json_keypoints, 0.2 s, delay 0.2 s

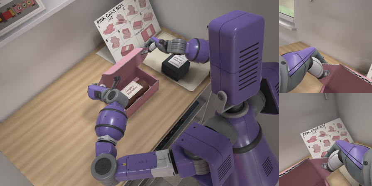R 643 -150 189, 51 58 -64, 76 -65 1, 1, tips 14 36 124, 21 49 125, 4 55 125, -13 61 123. L 634 158 188, 54 -55 -64, -72 -69 -1, 3, tips 14 -35 125, 21 -52 125, 4 -55 126, -13 -61 123. Base. Camera -63 572 1178, 43 -42 -80, -72 -70 -2
{"right": {"points": [582.3, -219.0, 265.7, 635.3, -142.9, 188.8, 651.0, -156.5, 189.0], "thumb": [13.7, 36.5, 124.1], "index": [20.7, 49.4, 125.1], "middle": [4.1, 55.1, 125.2], "ring": [-12.7, 60.7, 122.6]}, "left": {"points": [569.5, 223.9, 264.6, 625.8, 149.8, 187.9, 642.6, 165.9, 188.2], "thumb": [14.2, -35.3, 124.5], "index": [21.0, -52.1, 124.8], "middle": [3.7, -55.1, 125.7], "ring": [-13.1, -61.3, 122.6]}, "base": [0.0, 0.0, 0.000]}

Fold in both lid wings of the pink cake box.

{"right": {"points": [546.6, -173.5, 262.8, 620.9, -116.8, 186.8, 631.4, -133.8, 187.0], "thumb": [17.7, 51.6, 119.4], "index": [20.0, 37.1, 120.4], "middle": [4.0, 48.8, 122.8], "ring": [-11.7, 55.3, 120.4]}, "left": {"points": [537.3, 177.2, 261.8, 614.5, 124.2, 186.0, 624.0, 141.8, 186.2], "thumb": [17.4, -51.9, 118.5], "index": [20.5, -44.1, 121.2], "middle": [4.2, -47.4, 121.8], "ring": [-12.0, -56.0, 120.5]}}
